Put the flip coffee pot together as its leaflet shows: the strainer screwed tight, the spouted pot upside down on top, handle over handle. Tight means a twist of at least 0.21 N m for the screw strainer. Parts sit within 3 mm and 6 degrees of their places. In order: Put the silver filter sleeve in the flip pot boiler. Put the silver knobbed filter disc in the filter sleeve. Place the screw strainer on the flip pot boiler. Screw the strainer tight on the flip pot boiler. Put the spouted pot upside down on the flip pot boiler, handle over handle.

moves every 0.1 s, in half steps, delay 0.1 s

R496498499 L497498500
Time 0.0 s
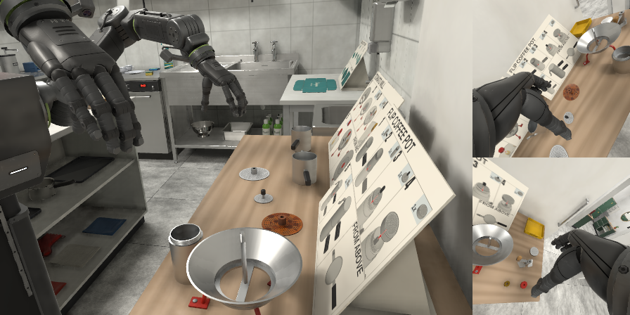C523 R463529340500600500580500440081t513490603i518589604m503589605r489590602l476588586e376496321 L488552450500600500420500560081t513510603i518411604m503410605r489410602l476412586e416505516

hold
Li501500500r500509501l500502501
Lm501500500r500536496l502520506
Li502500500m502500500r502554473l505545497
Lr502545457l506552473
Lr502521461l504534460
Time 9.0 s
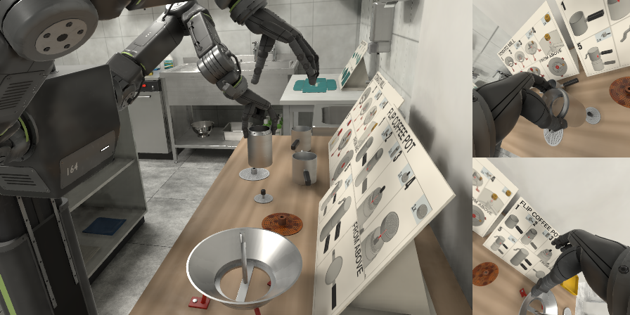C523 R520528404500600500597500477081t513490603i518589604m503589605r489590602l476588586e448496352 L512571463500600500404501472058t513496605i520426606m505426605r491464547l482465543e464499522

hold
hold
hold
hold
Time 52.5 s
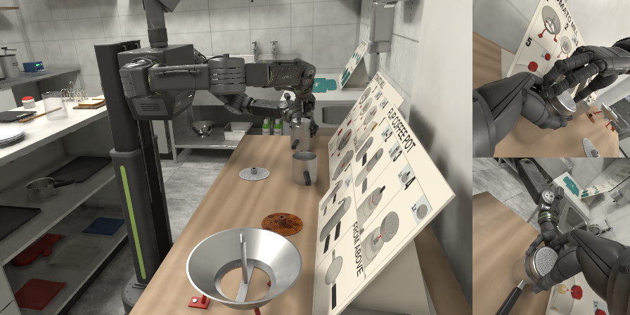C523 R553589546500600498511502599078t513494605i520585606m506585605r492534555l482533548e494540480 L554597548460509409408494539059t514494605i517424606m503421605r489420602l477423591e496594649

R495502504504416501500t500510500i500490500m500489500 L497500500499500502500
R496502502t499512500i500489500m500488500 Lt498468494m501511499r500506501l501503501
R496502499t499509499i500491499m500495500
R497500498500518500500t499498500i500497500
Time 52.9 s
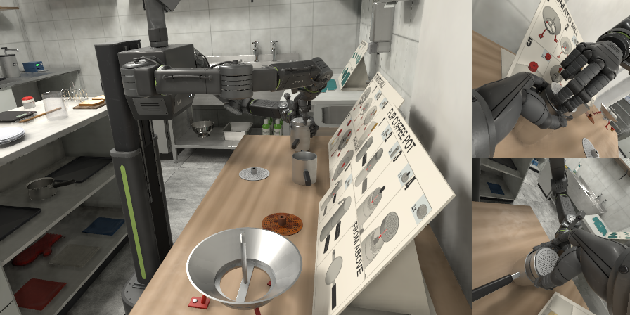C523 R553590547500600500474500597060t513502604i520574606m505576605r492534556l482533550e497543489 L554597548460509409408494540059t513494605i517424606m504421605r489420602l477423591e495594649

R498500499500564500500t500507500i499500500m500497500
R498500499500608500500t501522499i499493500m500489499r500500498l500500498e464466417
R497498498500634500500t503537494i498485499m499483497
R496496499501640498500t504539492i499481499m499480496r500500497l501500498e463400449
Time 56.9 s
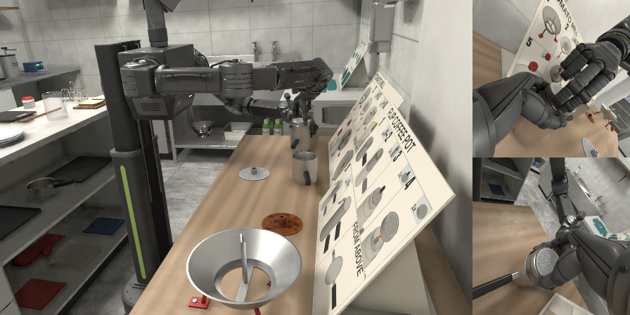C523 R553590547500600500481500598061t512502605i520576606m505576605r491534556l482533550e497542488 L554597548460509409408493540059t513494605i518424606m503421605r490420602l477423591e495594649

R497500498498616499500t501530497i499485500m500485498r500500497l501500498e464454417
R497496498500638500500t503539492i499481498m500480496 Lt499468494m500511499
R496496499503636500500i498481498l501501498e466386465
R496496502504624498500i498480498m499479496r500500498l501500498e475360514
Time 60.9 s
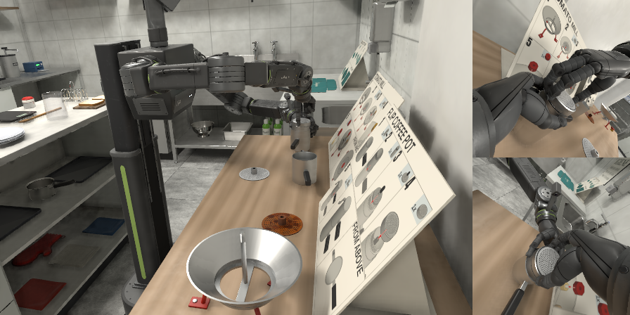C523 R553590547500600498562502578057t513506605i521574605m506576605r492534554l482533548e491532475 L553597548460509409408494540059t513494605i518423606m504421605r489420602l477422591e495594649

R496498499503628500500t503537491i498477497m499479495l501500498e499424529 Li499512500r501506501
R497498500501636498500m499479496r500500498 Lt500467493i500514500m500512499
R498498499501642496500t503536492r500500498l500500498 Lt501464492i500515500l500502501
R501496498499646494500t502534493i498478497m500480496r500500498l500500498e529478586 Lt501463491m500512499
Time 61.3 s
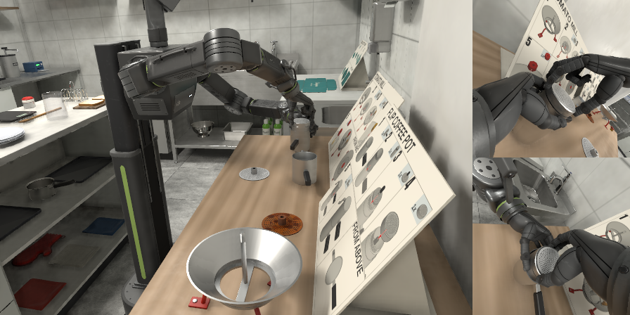C523 R553591547498600500599502513056t513506605i521574605m505575605r492534551l483533546e491521481 L553597548460509409408494540059t513494605i518424606m504421605r490420602l477422591e495594649

R498496499498648496500t502530494i498481498m500483497r500500498e532476609
R498496499497644498500t501524497i498485499m500486498r500500498l500500498e526462635 Lt501464492
R496496499497610498500t501519499i498488500m500489499r500500498e516466615
R496496499497564498500t500515499i498490500m500491499l500501498 Lt502466493i499513500r500505500
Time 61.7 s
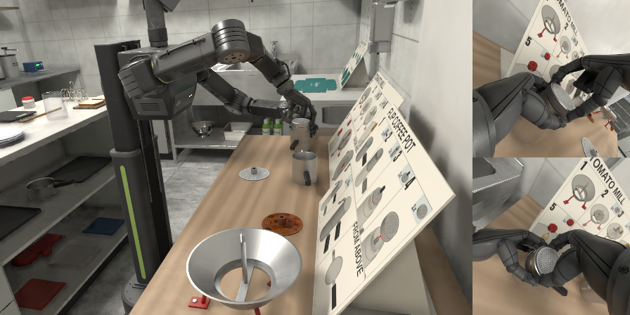C523 R553591547499600501582501443057t513505605i521574605m506575605r492533549l482533544e496516500 L553597548460509409409494540059t512494605i518424606m504421605r490420602l477422591e495594649

Rt501520498i498487499m499489498r499501499
R495496496498508499500t501529495i497483498m499484497 Lt503468494i499511500m499511499
R495496496t502536492i497479497m499480496l500501500
Rt501536493r500501499 Lt503469494
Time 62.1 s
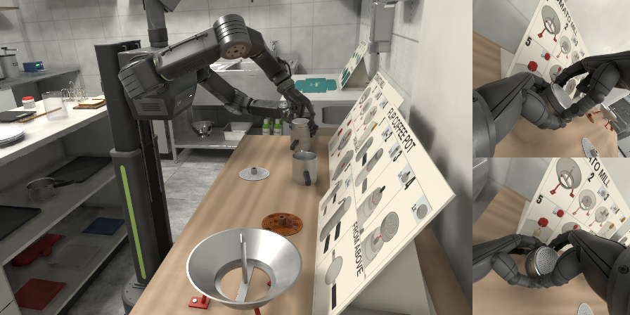C523 R553591547500600500579501438056t514505605i520574605m505575605r491534548l482534543e496515503 L553597547460509409409494540059t512494605i518424606m504421605r490420602l477422591e495594649

Rt501534494i498480498m500481497 Li499510500
R496494499t500521498i499488500m500489499 Lm500510499
Rt500504500i500498500m500498500r500499500
R497492498498482499500t500499500i500501500m500501500
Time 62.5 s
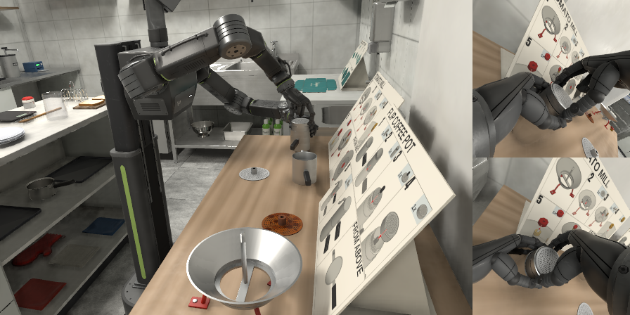C523 R553590547499600500579500438059t514504605i521575605m506576606r492534548l482535543e496515503 L553597548460509409408494540059t513494604i518424606m504421605r490420602l477422591e495594649

R497492498500440500500t500499500i499501500m500501500
R496494499500396500500t499499500i499501500m500502500e484510407 Lt502470495
R494496498500368500500t499498500i499502500m500502500e479538376
R494498498501356498500t499493500i500506500m500507500r500500502l500499502
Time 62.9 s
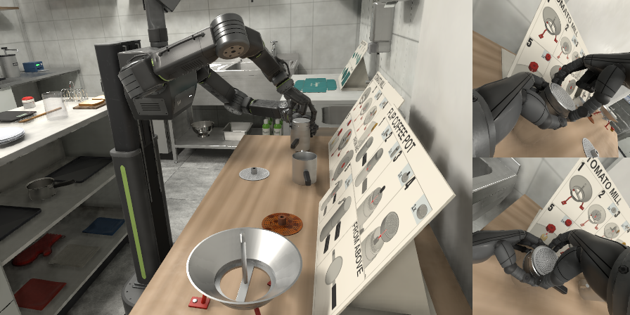C523 R553590547499600499599501488065t514502605i520579605m506579606r492534548l482535543e494516492 L554597548460509409408494540059t513494604i518423606m504421605r490420602l477422591e495594649

R495500496503356500500t499491500i500508500m499510499r500500503l500499503
R497498498503358500500i500507500m499509499r500500506 Lt501472496r500505501
R498496499504366498500i500502500m500502500l501498503
R501496498504372498500m500498500l501498503 Lt500471495
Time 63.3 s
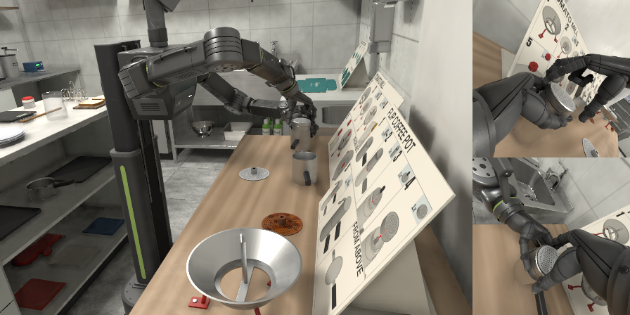C523 R552590547498600498583503555081t513494605i520587605m505588605r492534553l482533546e490524477 L554597548460509409408494539059t514494605i518423606m504421605r490420602l477422591e495594649

R501496498504370498500i500498500r500500502 Lt500470495i500512501
R501498498504366498500t500501500i500499500r500500502l500500502 Lt501467493i500513500m500512499
R497500500506392499500t500507500i500494500m500494500 Lt501465492i500515500
R496502502507434500500t500512500i500488500m500489500l500501501 Lt501464492i499516500m500513499
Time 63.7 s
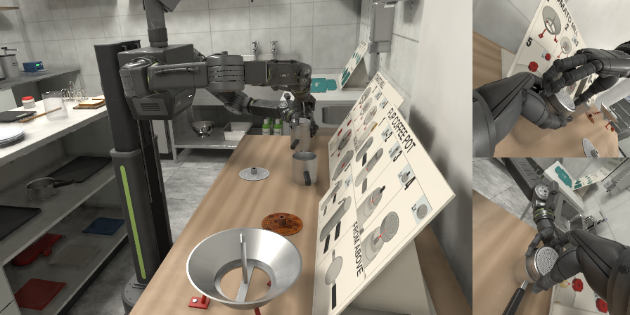C523 R553590547500600498527502596075t513496605i520583605m505584605r492534555l482532549e492539477 L554597548460509409408494539059t514494605i518424606m504421605r490420603l477422591e495594649

R496504502t500511500i500489500m500488500 Li499515500
R497502500503496500500t500501500i499500500m500499500e504502505 Lt500466492
R498500499498538499500t500511501i499497501m500495500r500500498l500500499e490476483 Lt500467493i500514500m500512499
R500500497498584499500t501527498i499489500m500489499l500500498e481438472
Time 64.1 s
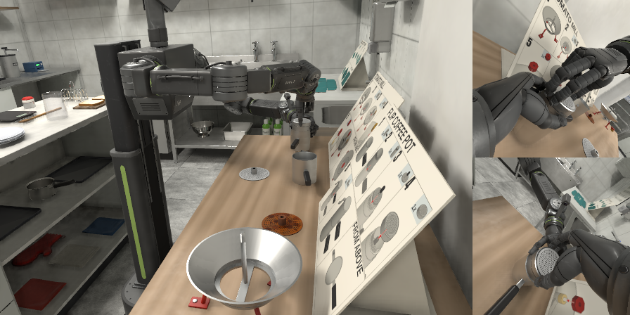C523 R553591547500600499525501597059t513505605i520576606m505577605r492534555l482533549e493541478 L554597548460509409408494540059t514493605i518423606m504421605r490420603l477422591e495594649

R497498498498616499500t502538493i499481499m500481497r500500497 Lt500469494i500513500
R496498499501624498500t502535493l501500498
R493498500503626500500t502535492i498480498m499479496r500500498l501501498e493414520 Lt499471495i500512501m500511500
R496498502503632500500r500500498 Lr500505500
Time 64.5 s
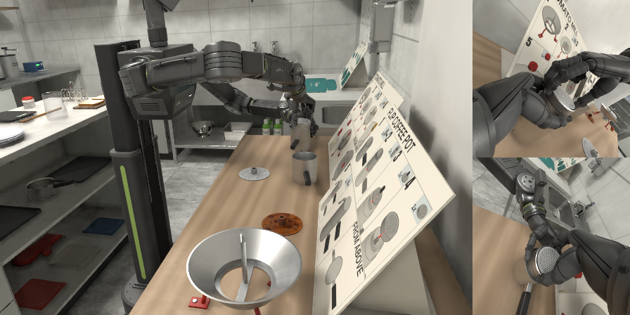C523 R553591547499600498576501565056t513507605i521575606m505576605r492534552l483533547e490525477 L553597548460509409408494540059t514493605i518423606m504420605r490420603l477422591e495594649

R497498500503640500500r500500498l500500498
R500496500501646496500m500479496r500500498l500500498 Lt500467494i499514500m500512499l500502501
R501496498501648496500e533482598 Lt501464492i499515500m500513499r500506500
R498496499498648496500r500500498l500500498e531472624 Lt501463491i499516499
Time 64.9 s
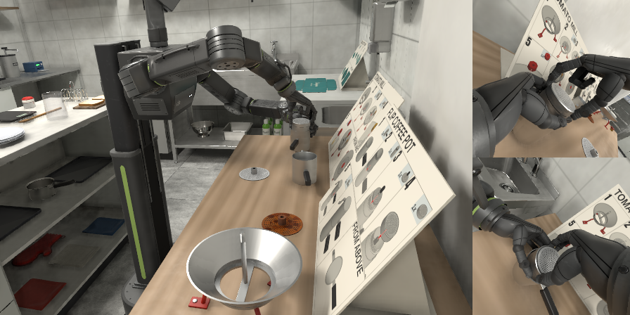C523 R553591547499600501598501480056t513506605i521574606m505576605r492534550l482534545e494520487 L553597547460509409408494540059t513494605i518424606m504421605r490420602l477422591e495594649

R498496499497628498500e520464626 Li499516500
R496496499497584498500 Lr500507501
Rt502534493i498482499m500481497r500501499l500501499
Lt502464492i499514500m500512499
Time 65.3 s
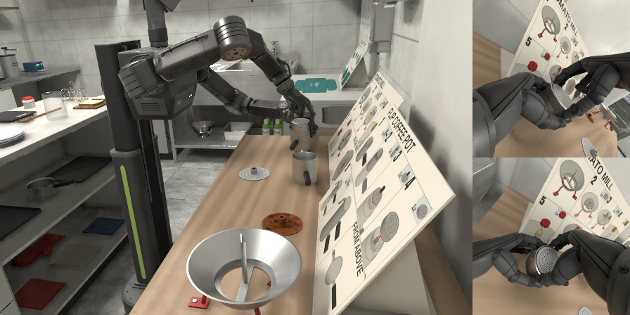C523 R553591547500600500579500438056t515506605i521574606m506575605r492534548l482534543e496516502 L553597548460508409409494540059t512494605i518424606m504421606r490420602l477422591e495594649

Lt503465493i499513500r500506500
hold
Ri497481498m499481496r499501499l500501500
Rt500528495i498485499m499484497r500501499 Lt503467493i499512500m500511499
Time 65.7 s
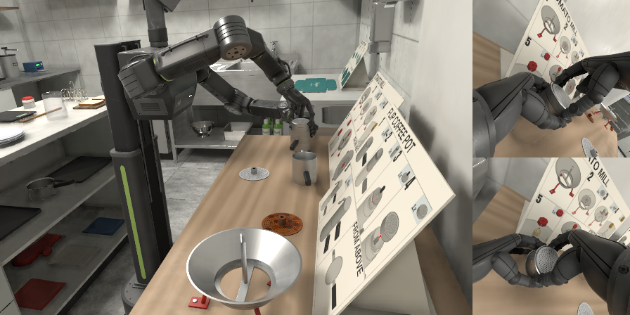C523 R553591547500600500578500438056t515506605i521574606m506575605r492535548l482535543e496516503 L553597548460508409409494540059t512494605i518424606m504421605r490420602l477422591e495594649

R496494499t500511499i499494500m500494499
R497492498500494500500t500499500i500501500m501500500r500499501l500499500
R497492498500458500500t500499500m500501500r500499501e491488471 Ll499502501
R497492500500414500500t500499500i500502500m500502500e484498427
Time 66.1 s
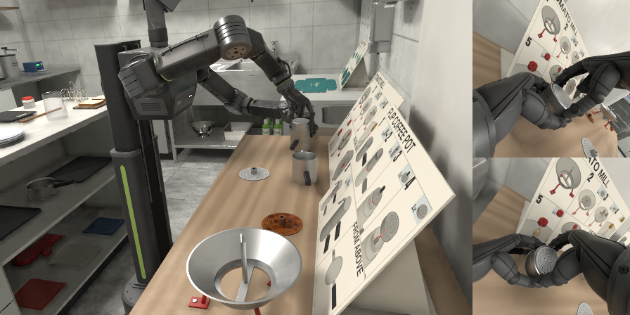C523 R553590547500600500584500446061t515503605i521577606m506577606r492534548l482534543e496515502 L554597548460508409408494540059t513494605i518424606m504421605r490420602l477422591e495594649

R496496499500378500500t499499500i500501500m500502500e479516393
R496498499501362498500t499495500i500504500m500505500r500500501l500500501 Lt501469494l500502501
R495498496503358500500t498490500i500507500m500509500r500499502l501499503
R496498499503358500500i499506500m499507500r500500505e475530418 Lt501471495i500511500
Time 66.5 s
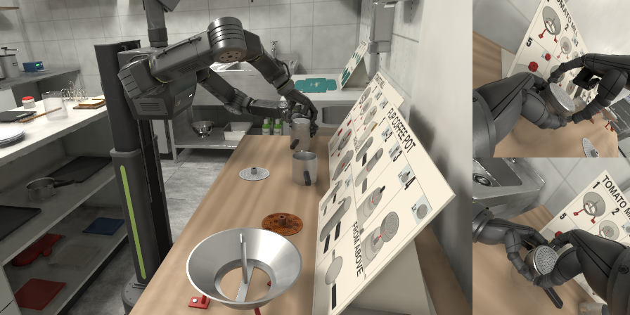C523 R553590547499600499600501509071t514498605i521582606m506582606r492534549l482534544e492518485 L554597548460509409408494539059t514494605i517423606m504421605r489420602l477422591e495594649

R497496500503364500500i499504500m499503500r500500504l501499505
R500496500504370498500t499499500i499500500m500499500r500500503 Lt500471495m500510499
R502496501505372496500r500500502e505614462
R501496498504368498500r500500502 Lt500472495
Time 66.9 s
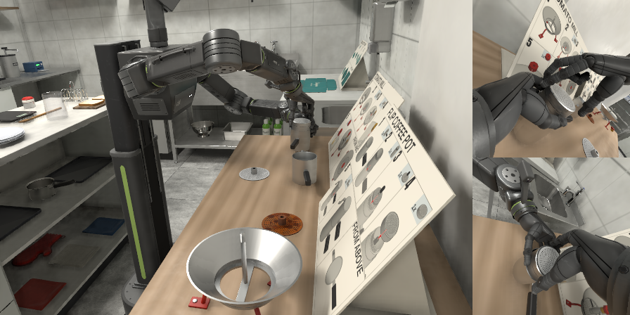C523 R553590547499600498560502580079t513494605i520585606m506585606r492534554l482533549e490527476 L554597548460509409408494539059t514494605i518423606m504421605r489420602l477422591e495594649

R500500497506380499500t500505500i500497500m500496500l500500501
R497502498506418499500t500510500i500491500m500491500l500500501
R496504499t500511500i500489500m500489500
Rt500510500i500490500m500490500 Lt499471495m500511499
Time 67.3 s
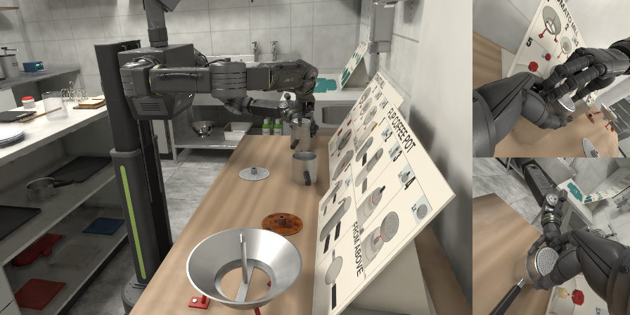C523 R553590547500600499520501598062t513502605i520577606m506578606r492534555l482533550e493541478 L554597548460509409408494539059t514494605i518423606m504421605r489420602l477422591e495594649

R497500500503514500500t500505500i500500501m500498499
R498500499500552500500t500519500i500494501m500492499r500500498l500500498
R498500499500588500500t501533496i499486500m499485498e482440474
R497498498500610500500t503535494i499483499m499482497r500500497l501500498
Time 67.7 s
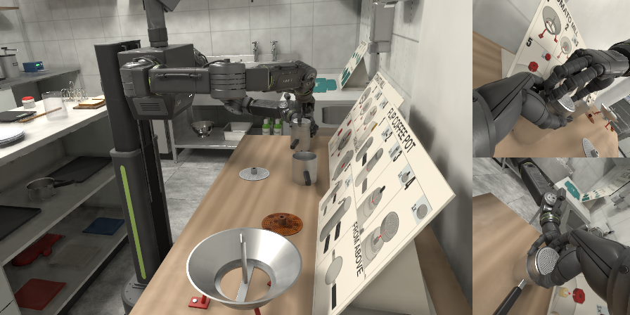C523 R553591547500600499540501591058t512506605i520575606m506577605r492534554l482533548e491537475 L554597548460509409408494540059t514493605i518423606m504421605r489420602l477422591e495594649

R496498499501616498500t503535492i498481498m499479496l501500498
R497498500503616500500t503535492r500500498e496408529
R497498500503618500500r500500498l500500498
R498498499501618498500r500500498l500500498
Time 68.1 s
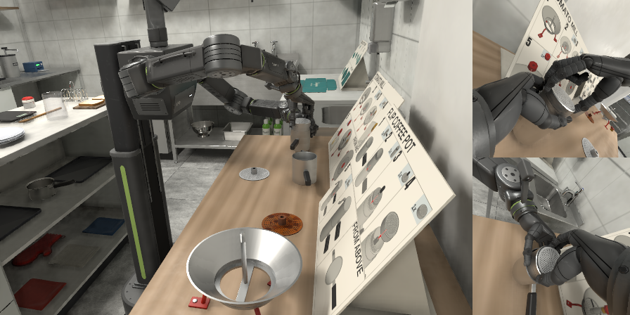C523 R553591547499600500592501540056t513507605i520575606m505577605r492534551l483533546e490522478 L553597548460509409408494540059t513494605i518423606m504421605r489420602l477422591e495594649

R498498499500616497500
R500498500500608497500r500500498l500500498e524486569 Lt499470494i499512500r501506501l501502501
R500498500500598497500t502532494i498482499m499480497l500501498
R500498497500586497500t503529495i498485499m499482497
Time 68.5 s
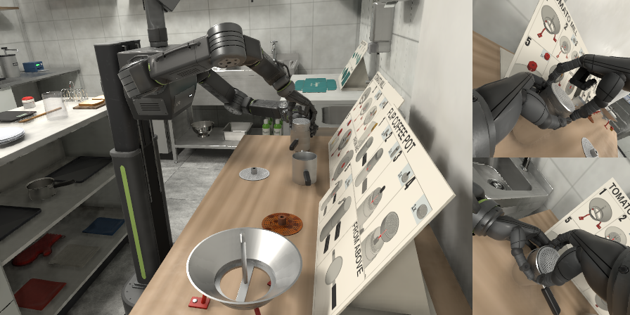C523 R553591547499600500599501488056t510507605i521574606m506577605r492534549l482533544e494519488 L553596547459508409409494540059t513494604i518423606m504420605r490420602l478422590e496594648

R498498499500566497500t506526496i498487499m499484498r499501499
R497498498498542499500t508523497i497489499m499485498l500501499
R497498498t510526497i497488500m498484498
Rr500501499 Lt500470495r500505500l499502501
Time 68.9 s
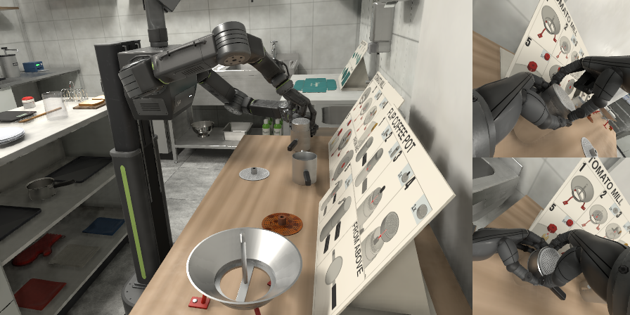C523 R553591547500600500592500460056t508506604i521574605m507577605r491534548l482535543e496519494 L553596548459508409409494541059t512493604i518424606m504420605r490420603l478422591e496594648

Rt511526497
Rt511530495i497486499m498482497r500501499 Lt501471495i500511501l498502501
Rt511535492i497483498m498480496r500501499
R497498498500508500500t510536492 Lt501472496i500510501m500511499
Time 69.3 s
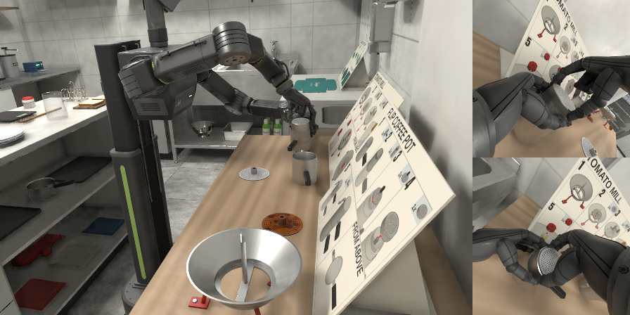C523 R553591547500600500592500460056t511506605i521573606m505576605r492535547l482535543e496519495 L553596548459508409409494541059t512494604i518424606m504420605r490420602l477422591e496594648

R497498498501516498500 Lt501469494i499512500m500512499r500506501
R498498499501524498500t510535493m499480497e504494522 Lt502466493i499514500l500502501
R498498499500526500500t510532493i497485499m499481497 Lt502465493m500513499
R498498499500520500500t509530494i497486499m499483497e503488527 Lr499505500
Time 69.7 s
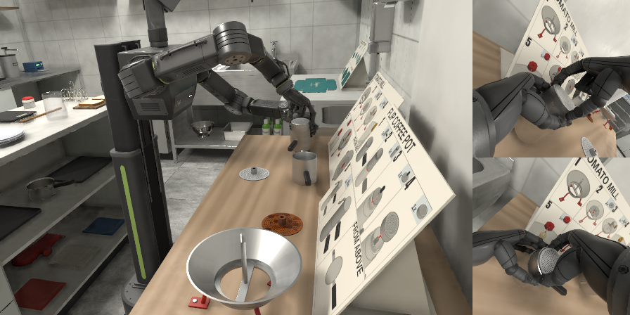C523 R553591547500600500587500451056t512506605i520573606m505576605r492536547l482535542e496519497 L553596548459508409409494541058t512493604i518424606m504421605r490420603l477423591e496594648

Rt509529495i497487500m499484498
Rt509527496i498488500
Rt507522497i498490500m500487499
Rt506520498 Lt502469494i500513500m500511499r500505500l500501500
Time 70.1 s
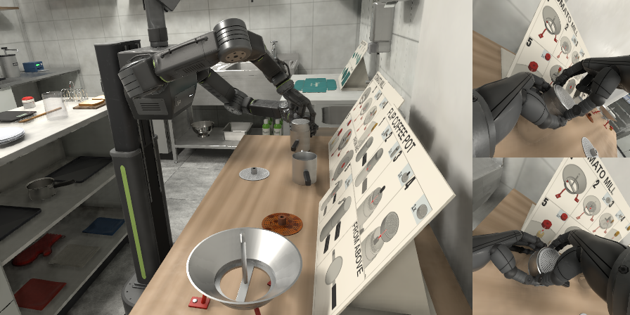C523 R553591547500600500585500447056t515507605i519574606m504576605r492536547l482535542e496517499 L554596548459508409409493540057t512493605i518424606m504421605r490421602l477425592e495594649

Rt505519498i499490500m501488499
R496496502500504500500t505522497i499489499m501486498 Lt502471495i500511500
R496498502500512500500t505532494i499484499m501481497e501496516 Li499511500l500499500
R496498502500520500500t505534492i499482498m500480496 Lt502472495m500510499
R496496502500524500500e502492531
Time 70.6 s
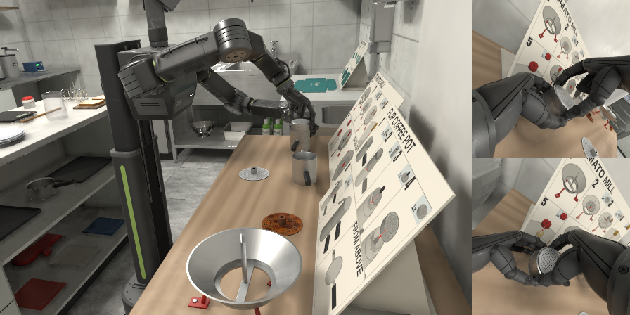C523 R553591547500600500582500443055t514507605i519574606m505576605r492536547l482535542e496517500 L554597548459508409409493540057t512493605i518424606m504422605r490421602l477424591e495594649

R496496502501522498500t505533493i498483499 Ll500501500
Rt505531494i498484499m500480497 Lr500505500
Rt506526496i498487500m500484498
R497496500500502500500t506520498i499490500m501487499
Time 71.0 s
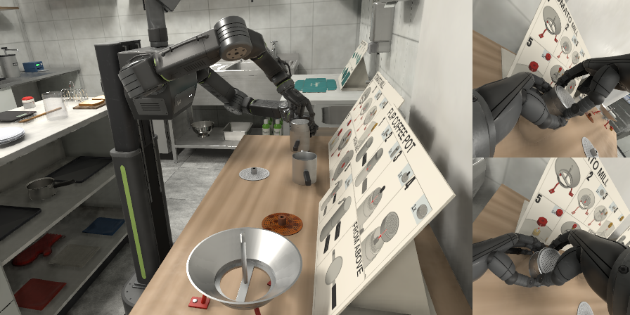C523 R553591547500600500577500436055t512508605i519574606m505577605r492536547l482535542e497516503 L554597548459508409409493540056t513493605i518425606m504422605r489422602l477425591e495594649

Rt506516499i499492500m501489499
Rt506514499
Rt506518498i498490499m500486498 Lt502473495i500509500l500499500
Rt505519498i499490500e500496507
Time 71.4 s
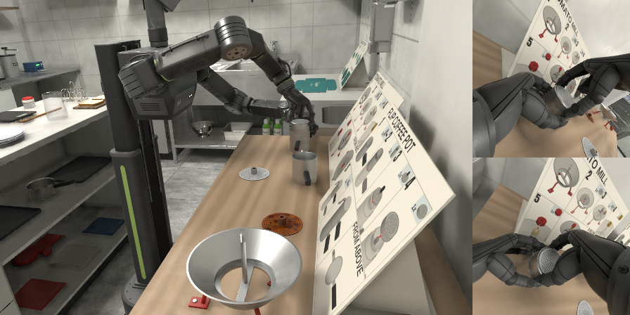C523 R553591547500600500577500436056t513507605i519574606m505577605r492536547l482535542e497516503 L554597548459508409409493540056t513493604i518425606m504422605r489422602l477424591e495594649

R496496502t501507500i500496500m500495500
R496492502500496500500t499499500i500501500m500501500e496486509
R496492502500460500500t500498500i500501500m500501500e489482477 Lt502474496l500501500
R497494500500414500500t500498500i500502500m500501500e485500425 Lt502475496
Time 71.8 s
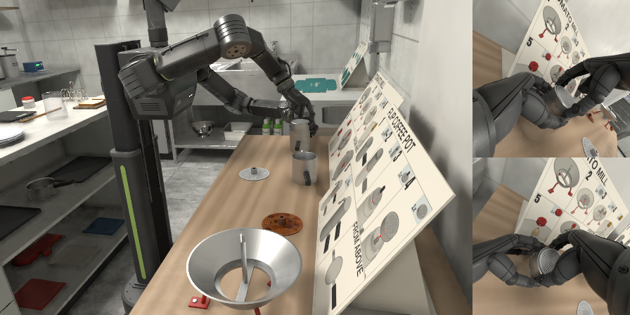C523 R553590547500600499583500444060t513506605i519576606m505580605r492536547l482535542e496514504 L554597548460508409408493540056t513492605i518425606m504422605r489422602l477425592e495594649

R496498499502376501500t500497500i500502500m500501500e481524383 Li499508500m500508499
R495498496503360500500t500494500i500505500m500504500r500500501l500500501 Lt502476497l500499500
R496498495503356500500t500490499i500506500m500507500r500500503
R497498498501360498500t500496500i500502500m500498500r500498509l500498507e473530414 Lt501478497m500509500
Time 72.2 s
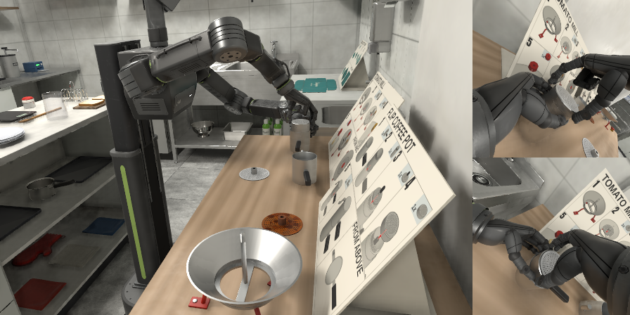C523 R553590547498600499600502508070t512500605i519581606m505583605r492536548l482535543e492518485 L554597548460509409408493539056t514492605i517424606m503422605r489422602l477424591e495594649

R498498499502394497500t500503500i501491500m500490500
R500500500504438495500t500510500i501489500m500488500 Lt500475496i500510501r501505500l500501500
R501502498t500502500i500501500m500501500 Lt500472495i500512501m500510500
R498502499503494500500t499512501i499501501m500499500r500500499l501500500 Lt500471494i500514500m500512499
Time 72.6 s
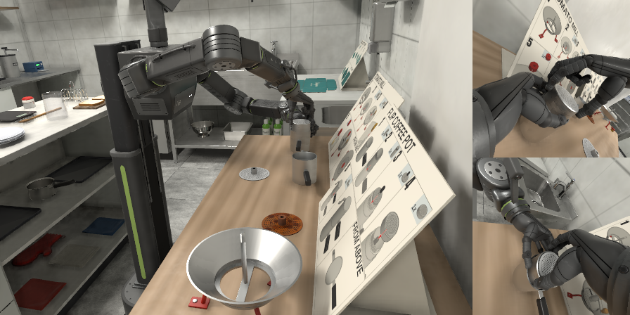C523 R553590547500600500585500552064t514500605i520576606m505577606r492534556l482533549e490521478 L554597548460509409408493539056t514490605i517423606m503421605r490422602l477425591e495594649

R498502499500522500500t500525499i499494501m500493499r500500497l501501498 Lt500469492i500519498m500516498r501506501l500502501
R498500499500552500500t501539495i499484500m500484498 Ll500503501
R500500500500576500500i499486499l501500498e512480538
R503500500501588498500t502537491i499487497m499482496r500500498l500500498 Lt499473494i500516500m501515499r501505500l499500500
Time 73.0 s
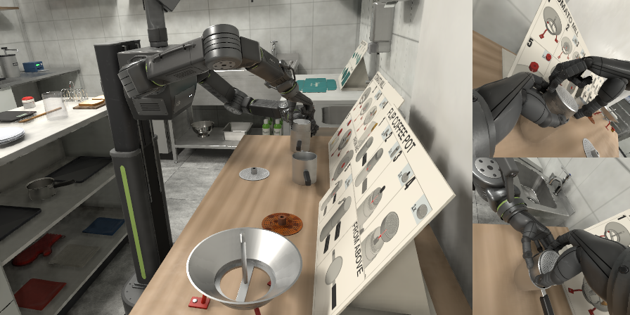C523 R552591547499600500595501532051t513507605i519568607m505573605r492534553l483533547e491519481 L554597548460509409408493539052t514488605i518424605m503422605r490423603l477428592e496594649

R502498501500590497500t503537490i499487497m500479495r500500498e522504548 Lt499480496i500512500m501511499r500502500l500499500
R502498501500592497500t502532492m500481496r500500498l500500498 Lt498490499i500507501m501508500
R498498499498586499500t497479503i501509501m501508503r500501503l500499504 Lt499515503i500501500m500504501r499506500l500501500
R497498500498578499500t497468507i502515502m500516504e520498561 Lt500522503i500495499m500498501r499505499
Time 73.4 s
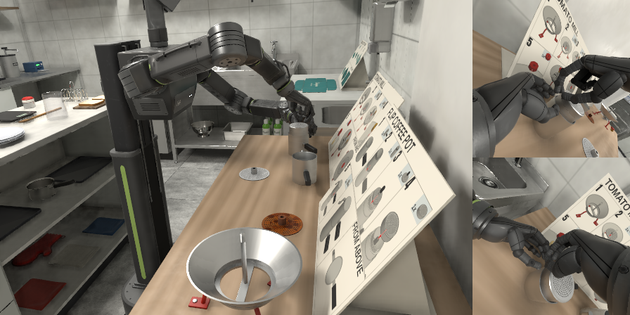C523 R553591547499600500598501482008t515536599i519557604m505556602r492534552l482533546e494520489 L554597548460509409408493540029t512474603i518433606m504432605r490426603l477427592e496594649

R496498499498554499500 Lt500518502m500497501r500503499l499498499
R497498500498530499500r500500502 Ll500499499
Lt500504500i500498500r500499500
Ll500501500
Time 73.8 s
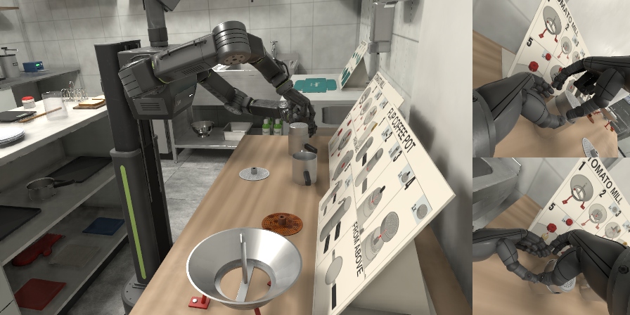C523 R553591547500600500591500459050t513508605i520571606m505570605r492534555l482532550e496519495 L554597548460508409408493540049t512492605i518430605m504430606r490429602l477427591e495594649

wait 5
R498498499
hold
hold
R498498499500508500500
R498500499501516498500
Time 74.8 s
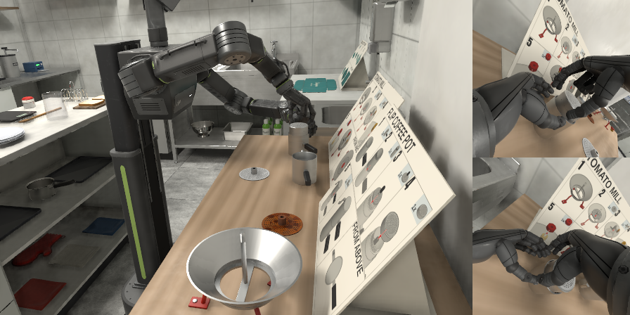C523 R553591547500600500591500459050t513508605i520571606m505570605r492534556l482532550e496519495 L554597548460508409408493540050t513492604i518430605m504429606r489429602l477427592e495594649

R498500499501522498500e504496522
R496500499500522500500
R496498499500516500500
R496498499500510500500
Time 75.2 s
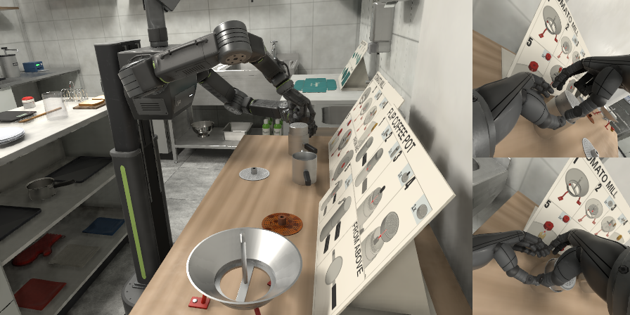C523 R553591547500600500586500449050t513508605i520571606m505570605r492534556l482532550e496518498 L554597548460508409408493540050t513492604i518430605m504429606r489429602l477427592e495594649

hold
hold
hold
R498496499t500497500i500503500m500503500e497488508
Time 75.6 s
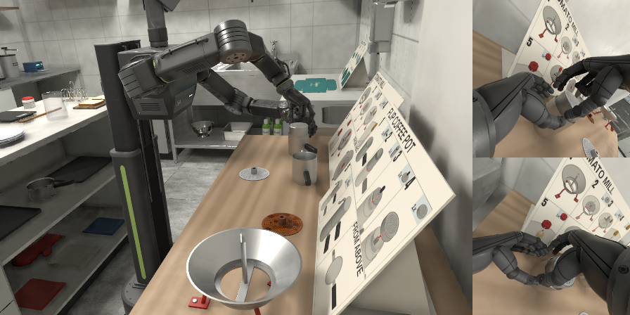C523 R553591547500600500584500446050t513508605i520571606m505570605r492534556l482532550e497518499 L554597548460508409408493540050t513492604i518430605m504429606r489429602l477427592e495594649

R498494499500492500500t500492500i500509500m500509500e495484504
R498494499500458500500t500487500i499512500m500514500e488482476
R498496499500418500500i500511500
R498498496500388500500
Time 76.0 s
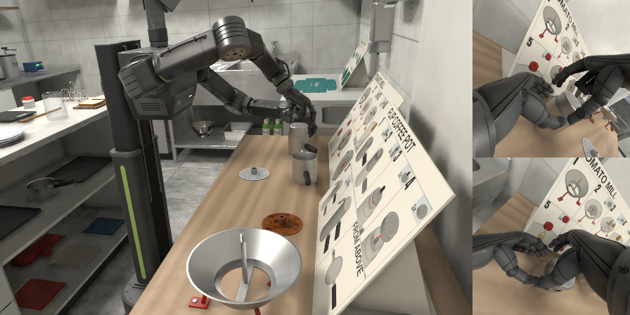C523 R553590547500600500596500471077t513495605i520584606m505584605r492534556l482532550e495516496 L554597548460508409408493540050t513492604i518430605m504429606r489429602l477427592e496594649

R496498495500374500500
R495498496502370501500
R497498498503376500500t500503500m500497500
R498498499504410498500t500508500i500494500m500491500
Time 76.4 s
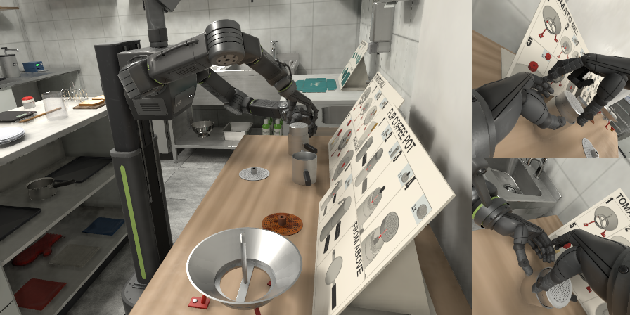C523 R553590547499600499591502541076t513496605i520585606m505583605r492534556l482532550e491519482 L554597548460509409408493539050t513492604i518430605m504429606r489429602l477427592e496594649

R501500498t500511500i500491500m500488500
Rt499511500i500491499m500489500
R498500499501500498500t499504500i500492499m500495500
R498500499500528500500t499504500i500497500m500497500e504486515
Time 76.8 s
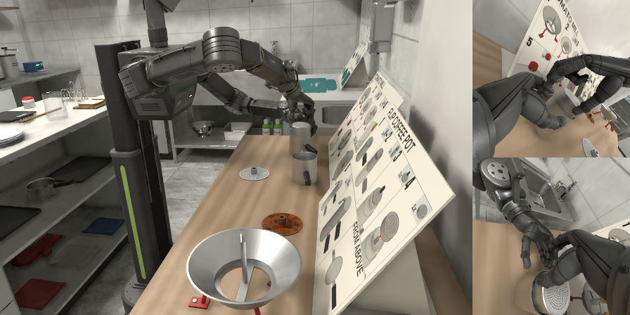C523 R553591547500600500585500552054t513506605i520574605m505572605r492534556l482532550e490521478 L554597548460509409408493539050t513492604i518430605m504429606r489429602l477427592e496594649

R497500500500556500500t499500500i499500500m500499500
R497498500500580500500t500508499i499498500m500496499r500500499l500501499
R497498500500588497500t501518498i499492500m500491499r500500497l500500498
R497498500500592497500t502528494i499486499m500486497l501500498e522508545
